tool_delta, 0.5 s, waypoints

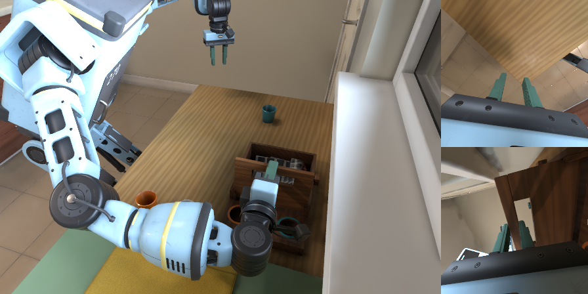R 114 458 490, 31 1 95, 0 100 -1, 20. L -9 474 1148, -1 100 -1, -96 -1 -27, 35. Base. Camera 605, 0 62 78, 100 0 0

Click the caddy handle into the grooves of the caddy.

R500538500500501499480 L501500501501500501500 B500500500
